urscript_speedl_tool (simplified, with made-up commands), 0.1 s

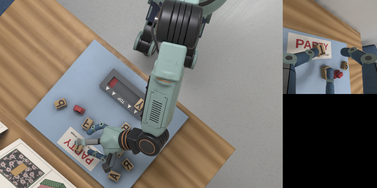R -175 1297 -3, -81 58 -4, -33 -40 86, 54, tips 0 -35 146, 30 17 147, -30 18 147. Base. Camera 1386, 0 99 12, 100 0 0

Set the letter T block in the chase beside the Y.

speedl(in_tool([0.029, -0.022, 0.044, -0.50, -0.26, 0.40]), a=5)
rq_move(158)
set_thumb([0.000, 0.000, 0.000])
set_index([0.000, 0.000, 0.000])
set_middle([0.000, 0.000, 0.000])
set_base([0.000, 0.000, 0.00])
